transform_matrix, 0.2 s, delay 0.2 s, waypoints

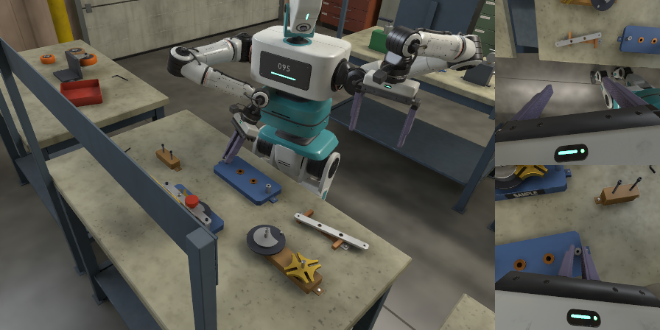R 354 -89 42, 40 -26 -88, -54 -84 0, 17. L 297 393 313, 0 0 -100, 0 -100 0, 128. Base. Camera 1233 588 862, -66 -44 -61, -58 82 3
right matrix: 0.744 -0.539 0.395 0.354 -0.475 -0.842 -0.256 -0.089 0.471 0.003 -0.882 0.042; gripper: 0.017
left matrix: 1.000 0.001 0.001 0.297 0.001 -1.000 0.000 0.393 0.001 0.000 -1.000 0.313; gripper: 0.128
base: 0.000 0.000 0.000

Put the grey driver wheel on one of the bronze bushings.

right matrix: 0.744 -0.539 0.394 0.354 -0.475 -0.842 -0.256 -0.089 0.470 0.003 -0.883 0.042; gripper: 0.027
left matrix: 1.000 0.000 0.001 0.298 0.000 -1.000 0.000 0.394 0.001 0.000 -1.000 0.312
